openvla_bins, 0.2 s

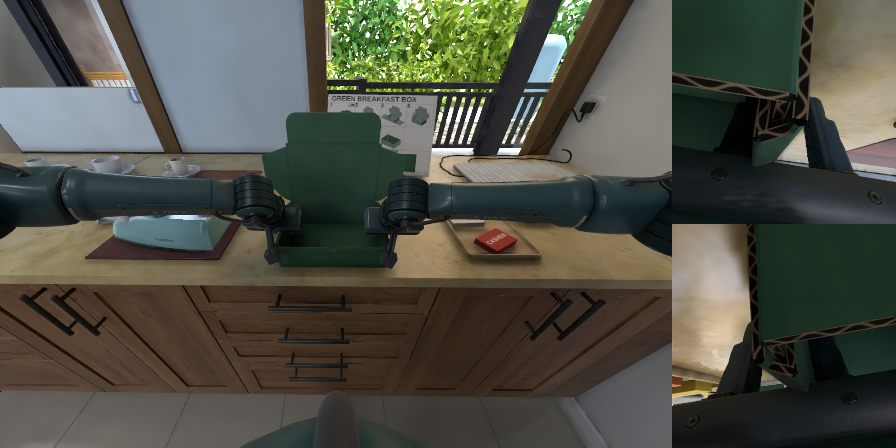R 118 21 550, 3 28 96, -100 0 3, 33. L -130 14 559, 0 27 96, -100 -5 1, 33. Base. Head 0 36. Camera 1268, 0 -81 -58

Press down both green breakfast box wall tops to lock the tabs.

128 129 128 129 127 127 74 128 129 128 129 128 128 75 128 128 128 128 128
